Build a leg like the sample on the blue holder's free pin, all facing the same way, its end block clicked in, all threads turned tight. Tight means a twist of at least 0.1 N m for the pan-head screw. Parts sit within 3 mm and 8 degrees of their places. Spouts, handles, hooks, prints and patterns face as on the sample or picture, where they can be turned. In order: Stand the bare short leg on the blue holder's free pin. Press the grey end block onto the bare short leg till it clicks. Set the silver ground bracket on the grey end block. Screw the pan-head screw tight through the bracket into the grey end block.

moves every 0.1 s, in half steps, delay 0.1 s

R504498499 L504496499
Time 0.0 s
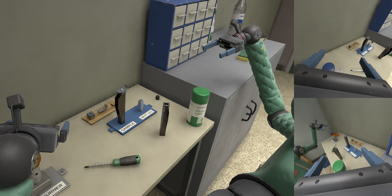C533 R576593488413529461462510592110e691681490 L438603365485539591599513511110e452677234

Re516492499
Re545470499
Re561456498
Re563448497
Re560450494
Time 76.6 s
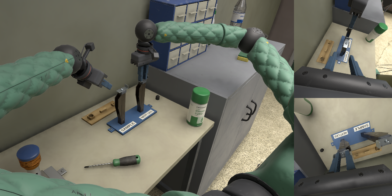C533 R503626477500600500443500418017e626583503 L468613436541569560583500444038e434557278

R504498499500478500500
R504496499500496500500
R504496497500500500484
hold
R502498500
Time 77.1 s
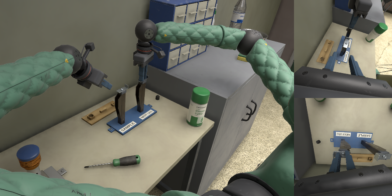C533 R503626476500600500459500409010e626583504 L468613436541569560583500444038e434557278

hold
hold
hold
R502498500500546500500
R502498500500592500500e494480493
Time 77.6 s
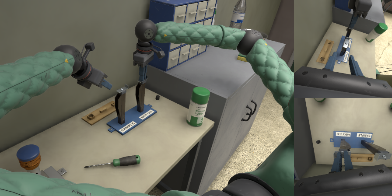C533 R503626477500600500446500416009e626583503 L468613436541569560583500444038e434557278

R504498499500608500500
R504498499500610500500
R504498499500610500500e494476491
R502498500500610500500
R504498499500610500500
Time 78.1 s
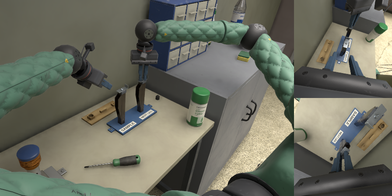C533 R503626476500600500400500502009e627574501 L468613436541569560583500444038e434557278

R504498499500612500500e491472487
R504498499500610500500
R504498499500612498500
R504498499500610498500e489470484
R504498497500608500500
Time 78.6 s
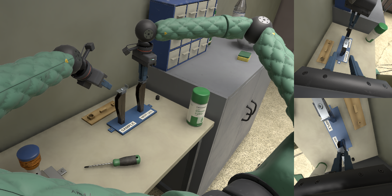C533 R503626477500600500453500588009e628565497 L468613436541569560583500444038e434557278

R504498497500608500500
R504498497500610500500e486468482
R504498497500612500500
R505498497500604500500e485466479
R504498499500476500500
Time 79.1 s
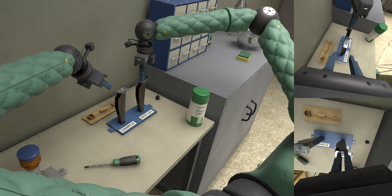C533 R503626477500600501550500587010e628554492 L468613436541569560583500444038e434557278

hold
hold
R502498500
hold
R502496498500504500500
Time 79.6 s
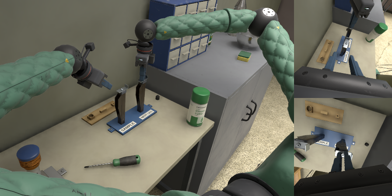C533 R503626477500600500522500597009e628558494 L468613436541569560583500444038e434557278

R502496498500524500500
R504498499500538502500
R504498499500528502500
hold
hold
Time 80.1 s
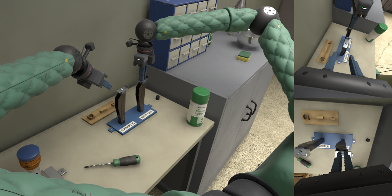C533 R503626477499600501541500591009e628556493 L468613436541569560583500444038e434557278

R502496498500502500510
R502496498500500500507
R502496498500500500500
hold
R504498499
hold
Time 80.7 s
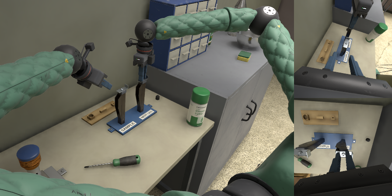C533 R502626476500600501541500591016e628556493 L468613436541569560583500444038e434557278

hold
hold
R502494500
R502476500502498502500e491492494
R506456499505496505500
R520444496513490512500
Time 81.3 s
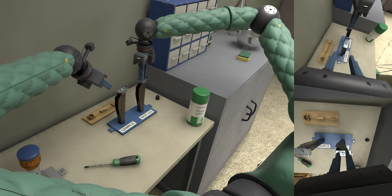C533 R503622477498600502540499592016e629553491 L468613436541569560583500444038e434557278

R538446494518482519500
R553456491521480522500
R563472487521480522540
R565480487519480523540
R558482486517482521540e580506504
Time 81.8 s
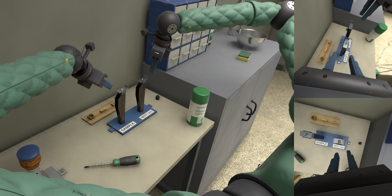C533 R516612474476595519524487596046e653550491 L468613436541569560583500444038e434557279

R541486490511488514524e551506502
R523492493506492507500e525506503
Re505508503
R504496499500500502500
hold
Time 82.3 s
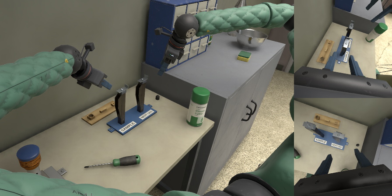C533 R522610473468592522519483597070e662550491 L467613436541569560583500444038e434558278

R504496499
hold
hold
hold
hold
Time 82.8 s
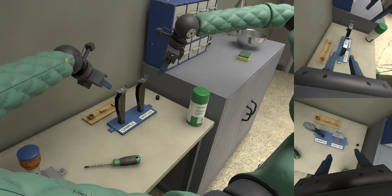C533 R522610473468592522519483597070e662550491 L468613436541569560583500444038e434558279

hold
hold
hold
hold
hold
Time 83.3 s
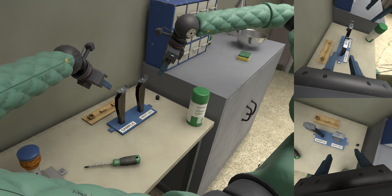C533 R522610473468592522519483597070e662550491 L468613436541569560583500444038e434557278

done
